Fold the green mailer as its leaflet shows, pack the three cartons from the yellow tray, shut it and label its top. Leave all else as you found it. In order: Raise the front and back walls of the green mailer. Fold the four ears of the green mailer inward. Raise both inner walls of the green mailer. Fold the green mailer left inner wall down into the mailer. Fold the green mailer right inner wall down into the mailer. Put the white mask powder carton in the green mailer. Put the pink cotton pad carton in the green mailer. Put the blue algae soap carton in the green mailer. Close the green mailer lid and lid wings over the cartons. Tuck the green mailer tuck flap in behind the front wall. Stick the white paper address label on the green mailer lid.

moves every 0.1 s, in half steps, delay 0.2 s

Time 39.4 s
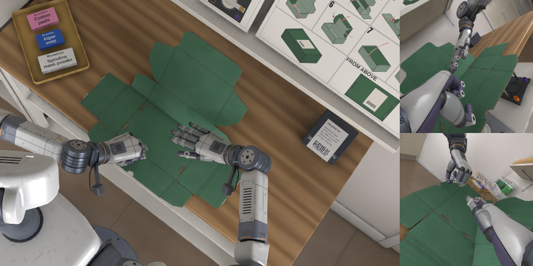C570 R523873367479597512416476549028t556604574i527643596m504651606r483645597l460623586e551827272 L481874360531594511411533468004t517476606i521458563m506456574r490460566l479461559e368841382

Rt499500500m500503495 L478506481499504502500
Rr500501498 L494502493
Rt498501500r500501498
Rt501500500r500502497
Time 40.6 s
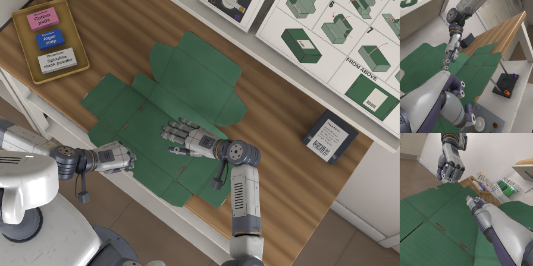C570 R521873368479597512416476548028t555604574i527643596m504650606r483642601l460623586e550827273 L475875356530595510410531471004t517476606i521458563m506456574r490460566l479461559e363840381

Rt500499501i500498503m500500499
Rt500494507i501491509m500472517r500490507l500501499
Rt496487514i502479518m500419514r503442520l503474517
Rt488482517i502475519m501396473r507402493l512431512
Rt479482512i502481512m501427438r507414450l517418477
Rt483488508m501474446r505458440l512447452
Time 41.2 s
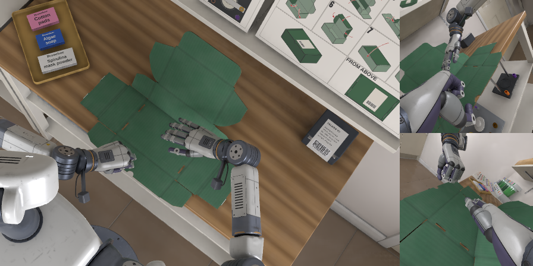C570 R521873368479597512416476548000t552595585i528629611m504589627r484603620l462607599e550827273 L475875356530595510410531471004t517476606i521458563m506456574r490460566l479461559e363840381

Rt491493502i500492504l508485459
Rt498497501m500501494
Rt500498500r500500497l501501495
R488508512 L500518500e499500502
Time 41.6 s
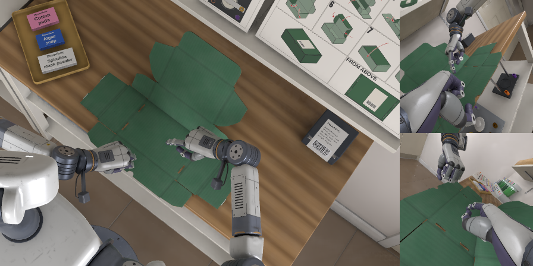C570 R521873368479597512416476548000t533580595i529612620m505540565r490538561l478537557e550827273 L475875356530595510410531471004t517476606i521458563m506456574r490460566l479461559e363840381

R471522535t500499500l500500499 L499548502e496504494
R457532551 L503556508
R457534555t499500499 L508542512
R469532539 L515520520
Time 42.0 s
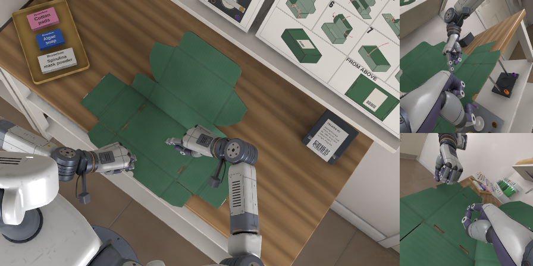C570 R517876372479597512416476548000t533578595i529610622m505541564r490537559l478538554e547830279 L475881356529595510410531470004t517476606i521458563m506456574r490460566l479461559e363841380

R489534515 L520508524
R503534499 L518500519
R504534495i500501499
R502532495 L501494503500502500500
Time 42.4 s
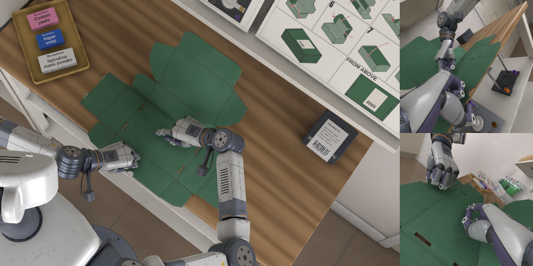C570 R512882379479597512416476548000t532579594i529611621m505541564r490537559l478538554e543833284 L478885360530595510410531471004t517476606i521458563m506456574r490460566l479461559e365841381

L499484502
Ri499491504 L500474504499504502500
Ri499489505 L504466506498506504500
R499518497i499487506 L508462510498508505500
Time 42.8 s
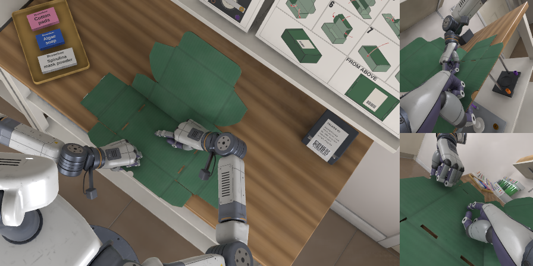C570 R513885378477596514417473548000t532579594i530618617m505541564r490537559l478538554e543834283 L479882360530595510409531472004t517476606i521458563m506456574r490460566l479461559e366840382

Ri499486506 L514458513498508505500
R500518496i499485506 L520458518498506505500e531474538
R500518496i499484507 L524460524499504506500
Ri499483507 L528464530499500508500
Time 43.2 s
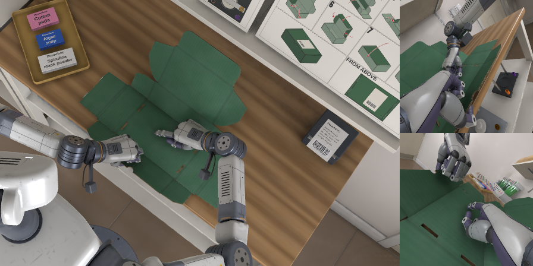C570 R512885378476596514417472548000t532579594i529618617m505541564r490537559l478538554e542834283 L480875362527596507407528476006t518479608i521458563m506456574r490460566l479461559e369836389

R502520495i499482507 L533470535497500507500
R502520495 L535480540498500505500
R502520495i499482506 L537488543498500504500
Ri500480506 L537496545
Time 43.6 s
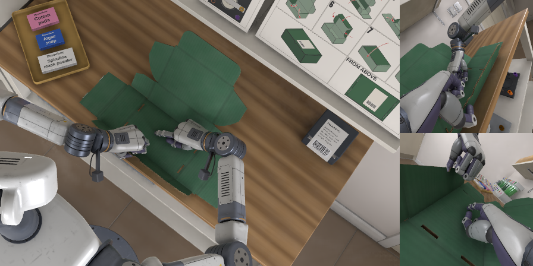C570 R512884378476596514417472548000t532579594i529617618m505541564r490537559l478538554e542834283 L485869367522597505406523476006t518479608i521458563m506456574r490460566l479461559e376832394

L537504545499500502500
L532512541
Ri500481506 L526518534
Ri500480507 L519516526
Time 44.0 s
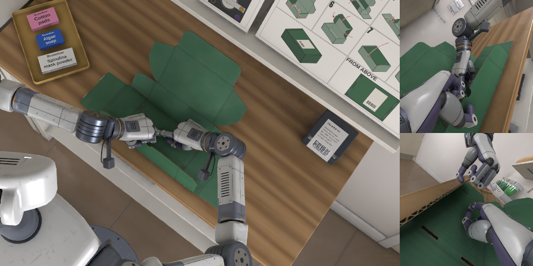C570 R512884378476596514417472548000t532579594i528616618m505541564r490537559l478538554e542834283 L491869375521598505405521476006t519479607i521458563m506456574r490460566l479461559e381830397

Ri500479507 L513512519
Ri501478507 L500502500
Ri500476507 L482490477e489500500
Ri500476507 L466488458e478502495
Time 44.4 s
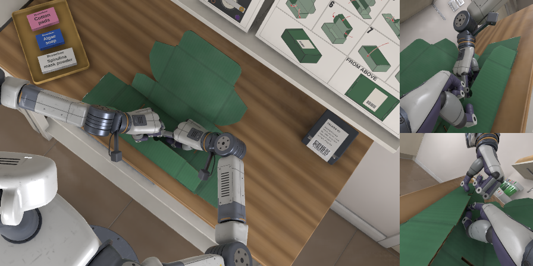C570 R512884378476596515417472548000t532579594i528616619m505541564r490537559l478538554e542834283 L494871379521598505405521476005t519478606i521458563m506456574r490460566l479461559e382830397

Ri500475507 L459494451501500498500e471510487
Ri500474507 L452496452501502503500e467506490
Ri499473507 L442492458499506508500
Ri499473507 L435482475496512518500
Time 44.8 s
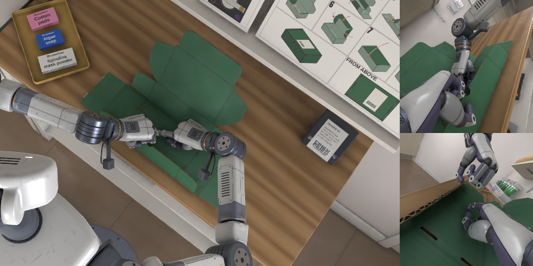C570 R512884378476596515417472548000t532579594i529615619m505541564r490537559l478538554e543834283 L487868370521598505405522476004t517477606i521458563m506456574r490460566l479461559e376831395

Ri499472507 L426476493495518526500
Ri499472507 L422474522496526533500
Ri498471507 L419476549496532538500
Ri498471507 L419480562496538529500
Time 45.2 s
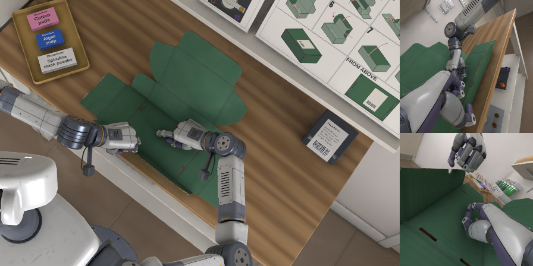C570 R512884379476596515417471548000t532579594i529613620m505541564r490537559l478538554e542834283 L472864366508600502401508486004t517476606i521458563m506456574r490460566l479461559e369821401

Ri498471507 L421482563494542513500
Ri498471506 L426488557494542495500
L430490552492540483500
L436494550493540477500
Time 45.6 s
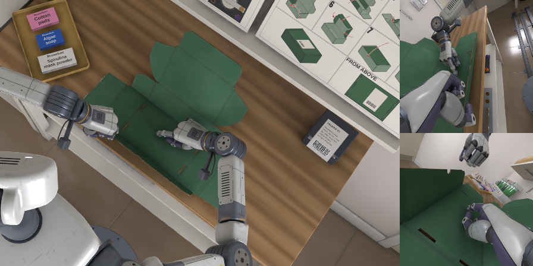C570 R512883379475596515417471548000t532579594i530611621m505541564r490537559l478538554e542834283 L454860377493600500401493513004t517476606i521458563m506456574r490460566l479461559e352802402

L444494547494538475500
Ri497472505 L446496546493534477500
L464496532495524482500
L486498516
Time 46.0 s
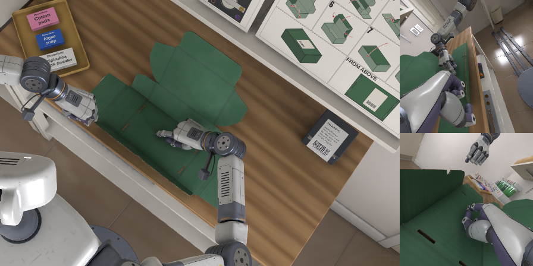C570 R512883379475596515417471548000t532579594i530610622m505541564r490537559l478538554e543834283 L441859386509600495409510539004t517476606i521458563m506456574r490460566l479461559e337790395

Ri497473505
hold
hold
Ri497474505
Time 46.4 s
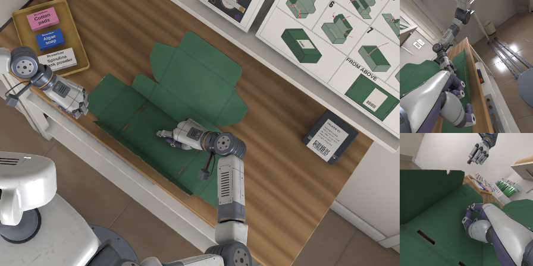C570 R512883378475596515417471548000t532579594i529609622m505541564r490537559l478538554e542834283 L438858389514599493413516546004t517476606i521458563m506456574r490460566l479461559e335789393

hold
L505502502
hold
L504502502
hold
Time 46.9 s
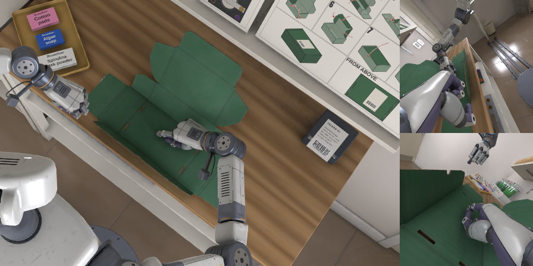C570 R512883378475596515417471548000t532579594i529609622m505541564r490537559l478538554e542834283 L438858389514599493413516546004t517476606i521458563m506456574r490460566l479461559e336790394

Ri497475505
Lt501500501i500501502
Lt513492503i500502517m499500510r500500502
Ri498475505 Lt533476502i502477549m498483538r499497524l500501509
Lt544457491i505425548m497436549r495464552l495490532
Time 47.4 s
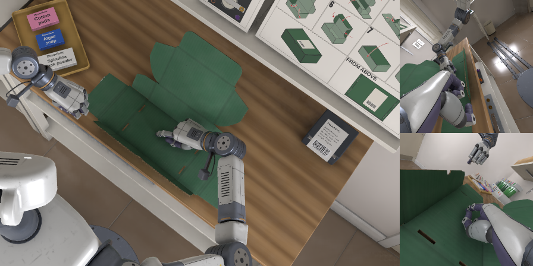C570 R511883378475596515417471548000t532579594i528609622m505541564r490537559l478538554e542834283 L438858389514599493413516546001t521475608i520460568m506457576r490460566l479461559e336790394

Lt535445475i506399512m499402522r493411538l485451542
Lt507443466i503429488m500411487r494406508l480423519
Lt489460473m501452476r497435480l485433495
Ri498476505 Lt488480484i500492493m500490492r500485491l495465483
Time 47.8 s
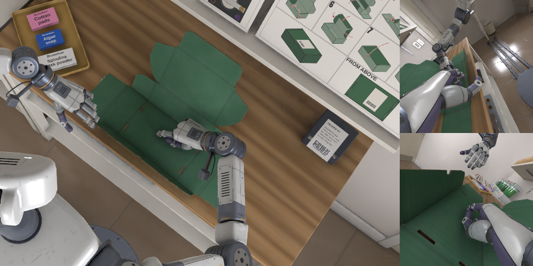C570 R512883378475596515417471548000t532579594i529609622m505541564r490537559l478538554e542834283 L438858389514599493413516546036t570416587i526366606m504363616r483381616l463416605e336790394

Lt495498500i501501501m500514510l501489491
Lt497510511i502513511m500562522r502538517l503509506
Lt490517517i503520515m501599491r505584500l510552514
Lt479520515i502523515m501587448r506590462l517579487
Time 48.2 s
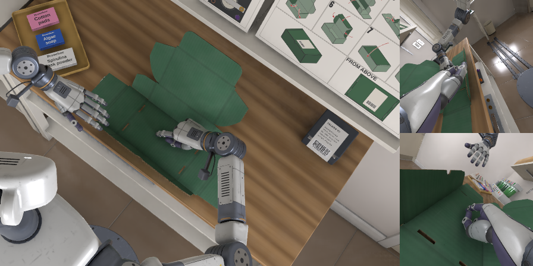C570 R512883378475596515417471548000t532579594i529609622m505541564r490537559l478538554e542834283 L438858389514599493413516546016t556400579i527366606m504374621r483374612l460383591e336790394

Lt479514509r505557441l514564457
Ri498476504 Lt488508505r502516457l512527457
Lt495503501i500504502
Lt500502501m500499494r500499494l501500494
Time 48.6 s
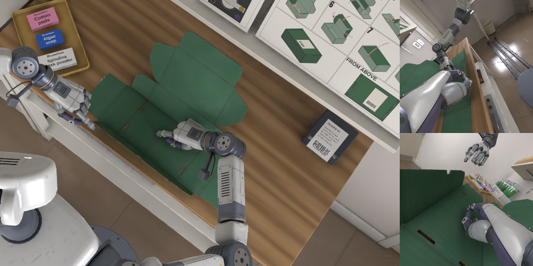C570 R512883378475596515417471548000t532579594i529610621m505541564r490537559l478538554e543834283 L438858389514599493413516546000t534420595i529388621m505461570r490464565l478464562e336790394

Lt500501500r500498497l501500497
Ri497475505 L500510504497502497500t500501500r500500498
Ri497474505 L489540510491506485500t500501499r500500499l500500498
L484568515488506479500t499501499r500500499
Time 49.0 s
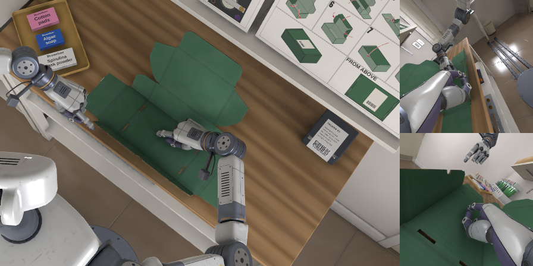C570 R512883378475596515417471548000t532579594i529610621m505541564r490537559l478538554e542834283 L438859389515599492413517546000t533421595i529390622m505460564r490462560l479464556e336790394

L494584519490502484500l500499499
L512576523495502491500
Ri498474506 L522546534e530532516
Ri497473506 L529514544
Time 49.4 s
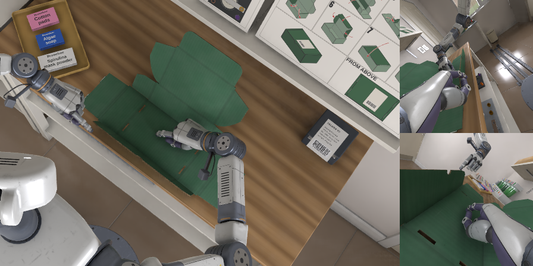C570 R512883378475596515417471548000t532579594i529610621m505541564r490537559l478538554e543834283 L437873392526596485417530547000t532422594i529390622m505460564r490462559l478463555e338797394

Ri497474506 L535490549
L546480545i500499499
L556478536
L564482523i499499499
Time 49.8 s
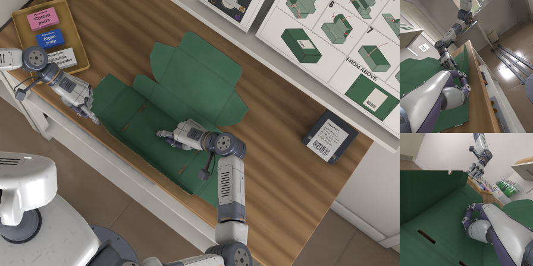C570 R512883378475596515417471548000t532579594i528610621m505541564r490537559l478538554e542834283 L443873401526595485417530548000t532422594i529391622m505460564r490462559l478463555e344801397

L567490506
L569496489
Ri498475505 L563504473e538512517
L554508459
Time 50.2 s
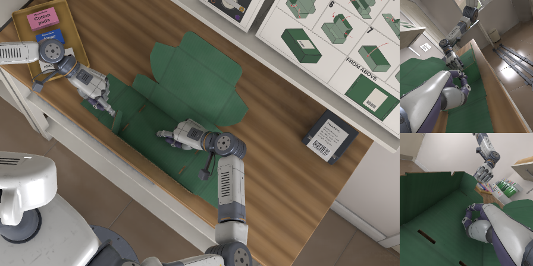C570 R512883378475596515417471548000t532579594i529610621m505541564r490537559l478538554e542834283 L456870402526596485417530548000t532422594i529391621m505460564r490462559l478463555e353805402

L541514448
L529506451
L512466479499498502500i500499500
L497432516497498503500
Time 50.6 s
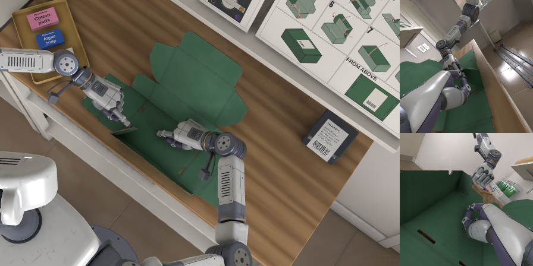C570 R512883378475596515417471548000t532579594i529610621m505541564r490537559l478538554e543834283 L465872392526596485417529548000t532422594i528391621m505460564r490462559l478463555e358807404

L480438559494496508500i500499500
L466466590490494513500e491472505
L462484612489492515500i501500500e503480508
L465498622485492518500e519494511
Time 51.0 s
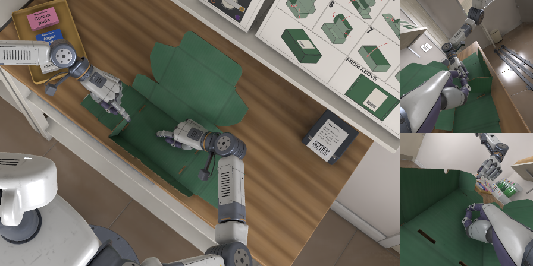C570 R512883378475596515417471548000t532579594i529610621m505541564r490537559l478538554e542834283 L461861401521596483414527544000t532422594i528389621m505460564r490462559l478463555e356801405

L477520624479490521500e551512519
L492538619474490523500e582520526
L507548600477492522500
L515550584479492521500
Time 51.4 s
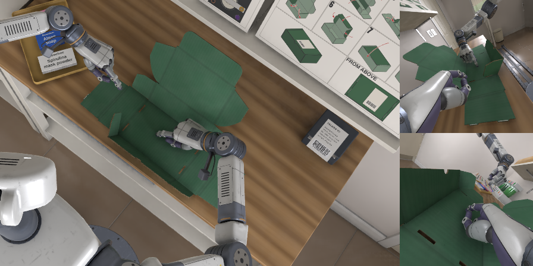C570 R512883378475596515417471548000t532579594i529609621m505541564r490537559l478538554e543834283 L455863426510595470408520535000t532422594i529390621m505460564r490462559l478463555e365802408

L524556568484494517500
L538566548488496512500
Ri497476505 L554564522
L567550488
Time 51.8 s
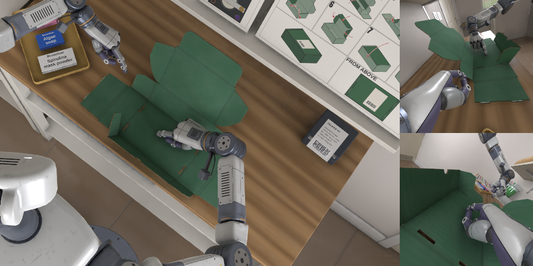C570 R512883378475596515417471548000t532579594i529609621m505541564r490537559l478538554e543834283 L459874439501591458405514528000t532422594i529390621m505460564r490462559l478463555e389808411

L555528466
L517502457509500495500e441500504
L484484458514502489500e393486504
L471476452519502482500e379482500
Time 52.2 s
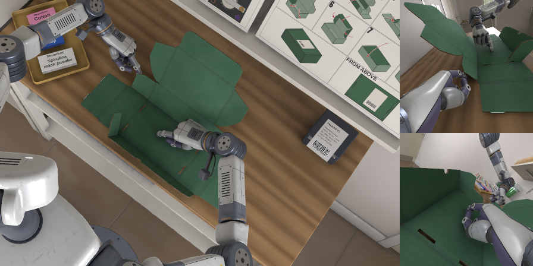C570 R512883378475596515417471548000t532579594i529610621m505541564r490537559l478538554e543834283 L468879434501591459405514529000t532422594i529390621m505460564r490462559l478463555e395812409

L479478444522502479500i500501500e386486490
L494480440527500479500e401486486
L507482440530498478500e420488483
L522484442532494484500e440480488
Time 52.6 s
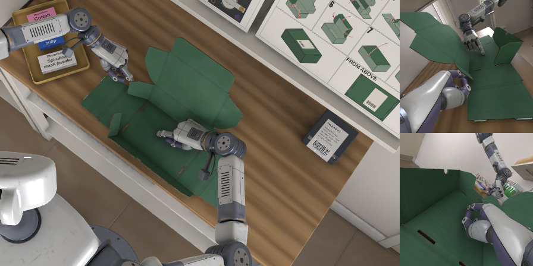C570 R512883378475596515417471548000t532579594i529610621m505541564r490537559l478538554e543834283 L464875424513596475408521532000t532422594i528391621m505460564r490462559l478463555e372808408

L533484447532488488500
L541486457529482493500i501499500
Ri498476506 L544490465528480497500e504460515
L545494474522480499500e526464520
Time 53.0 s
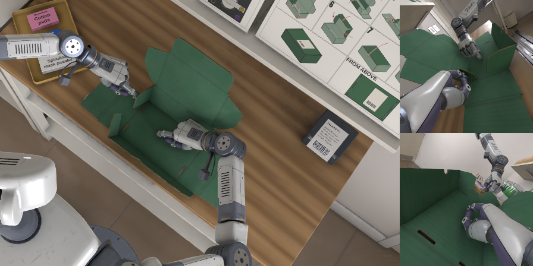C570 R512883378475596515417471548000t532579594i529610621m505541564r490537559l478538554e543834283 L470871414522597499407522529000t532422594i529392622m505460564r490462559l478463555e363803407

L546498481517482501500i501498499e532494512
Ri498476505 L545500487514482502500e527530499
Ri498477505 L533484495510486502500i501497499e511532494
L516460503504492500500e497510497
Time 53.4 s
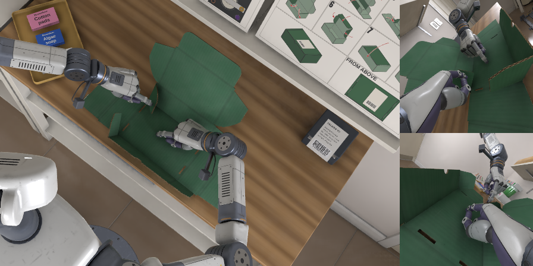C570 R512883378475596515417471548000t532579594i529610622m505541564r490537559l478538554e543834283 L478870409521597515404518520000t532422594i529391621m505460564r490462559l478463555e368802409

R504516495i497477505 L504446506i500498500e490486502
R503498499 L500444504i499499500e491474505
R508476497493498490500 L503462493498510505500
R516454490i498480504 L505484478492524512500i499501500
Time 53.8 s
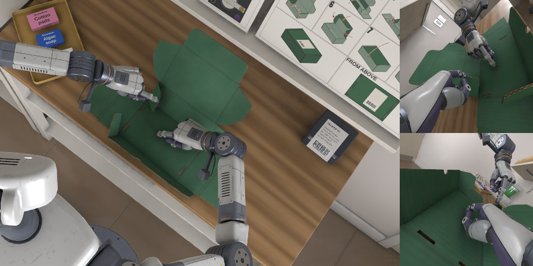C570 R511882378476596514417472548000t532579594i528606623m505541564r490537559l478538554e543834283 L480860410521596518403518517000t532422594i530388621m505460564r490462559l478463555e367801409

R526444461498502495500i499490501 L509500467491532516500
R538444430501508498500i501510498e542470418 L508502464491534516500i500501500
R544450408500512500500i502519496e541466395 L506500463489532515500
R543452405500512500500i502518496e533462392 L506500463489532515500
